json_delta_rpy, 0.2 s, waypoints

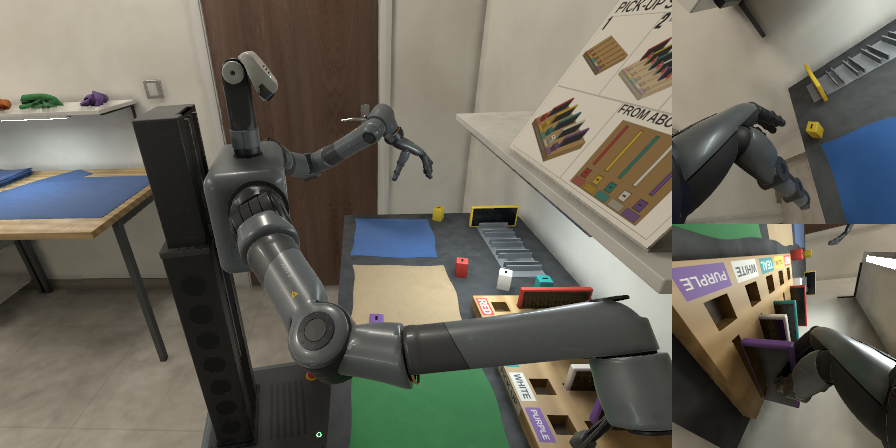R 618 -581 886, 70 -13 -71, 18 98 0, 6, tips 17 36 123, 24 58 125, 6 58 125, -14 43 56. L 549 258 952, 0 0 -100, -100 0 0, 96, tips 17 13 122, 29 -106 123, 6 -107 125, -18 -107 121. Base. Camera 140 -881 1379, 11 89 -45, 99 -15 -5

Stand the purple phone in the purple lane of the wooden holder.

{"right": {"position": {"x": -2.0, "y": 0.3, "z": 0.0}, "rotation": {"roll": 0.4, "pitch": -0.9, "yaw": 1.0}, "grip": 0.00, "thumb": {"thumb_x": 5.0, "thumb_y": 31.9, "thumb_z": -15.6}, "index": {"index_x": -1.0, "index_y": -17.9, "index_z": -7.9}, "middle": {"middle_x": 0.0, "middle_y": -16.4, "middle_z": -8.6}, "ring": {"ring_x": 0.1, "ring_y": 0.1, "ring_z": 0.0}}, "left": {"position": {"x": -0.8, "y": 0.3, "z": 0.4}}, "base": {"forward": 0.2, "left": 0.0, "turn_left": -0.1}}
